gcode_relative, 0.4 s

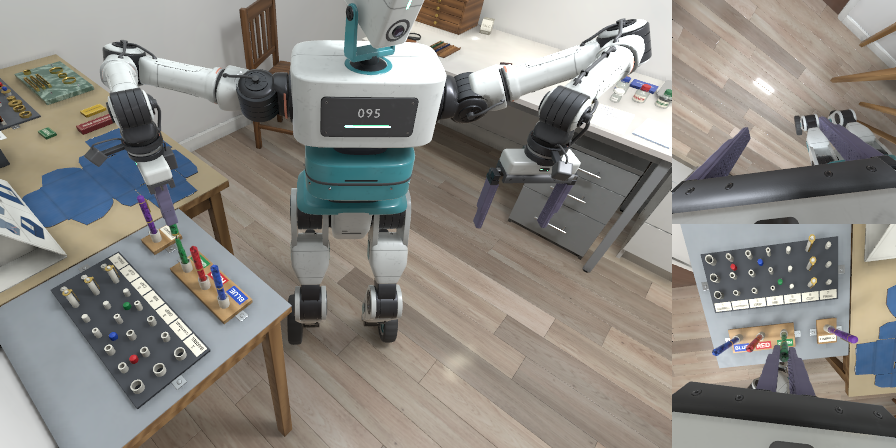R 264 -432 199, 0 0 -100, -87 -50 0, 15. L 327 295 242, 0 0 -100, 0 -100 0, 128. Base. Camera 919 -120 831, -70 6 -71, 4 100 4

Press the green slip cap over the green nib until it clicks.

T1 G91 G1 X0.1 Y-0.2 Z-6.0 A0.0 B0.0 C0.0 S0.2
